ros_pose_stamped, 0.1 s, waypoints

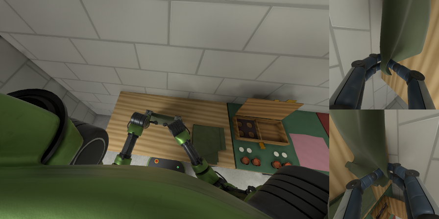R 424 6 240, 79 2 -62, 62 2 79, 0, tips 0 -9 143, 12 8 146, -12 7 146. L 418 210 239, 78 2 -62, -62 -1 -79, 0, tips 0 12 142, 12 -5 147, -12 -6 145. Base. Camera 93 17 1004, 45 11 -89, 25 -97 0
right_pose: {position: {x: 0.4241, y: 0.0059, z: 0.2400}, orientation: {x: 0.627, y: 0.645, z: 0.311, w: 0.307}}
right_gripper: {position: 0.0000}
right_thumb: {thumb_x: 0.0000, thumb_y: -0.0089, thumb_z: 0.1429}
right_index: {index_x: 0.0115, index_y: 0.0081, index_z: 0.1462}
right_middle: {middle_x: -0.0115, middle_y: 0.0070, middle_z: 0.1464}
left_pose: {position: {x: 0.4183, y: 0.2095, z: 0.2386}, orientation: {x: -0.644, y: 0.628, z: -0.304, w: 0.313}}
left_gripper: {position: 0.0004}
left_thumb: {thumb_x: 0.0000, thumb_y: 0.0121, thumb_z: 0.1424}
left_index: {index_x: 0.0115, index_y: -0.0049, index_z: 0.1468}
left_middle: {middle_x: -0.0115, middle_y: -0.0059, middle_z: 0.1455}
base: {forward: 0.0000, left: 0.0000, turn_left: 0.000}

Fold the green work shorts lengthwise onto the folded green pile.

right_pose: {position: {x: 0.4201, y: 0.0017, z: 0.2614}, orientation: {x: 0.628, y: 0.624, z: 0.325, w: 0.331}}
right_thumb: {thumb_x: 0.0000, thumb_y: 0.0189, thumb_z: 0.1256}
right_index: {index_x: 0.0115, index_y: -0.0163, index_z: 0.1328}
right_middle: {middle_x: -0.0115, middle_y: -0.0176, middle_z: 0.1326}
left_pose: {position: {x: 0.4205, y: 0.2053, z: 0.2600}, orientation: {x: -0.624, y: 0.629, z: -0.330, w: 0.326}}
left_gripper: {position: 0.0000}
left_thumb: {thumb_x: 0.0000, thumb_y: -0.0141, thumb_z: 0.1279}
left_index: {index_x: 0.0115, index_y: 0.0213, index_z: 0.1315}
left_middle: {middle_x: -0.0115, middle_y: 0.0164, middle_z: 0.1323}
base: {forward: -0.0001, left: 0.0005, turn_left: 0.000}
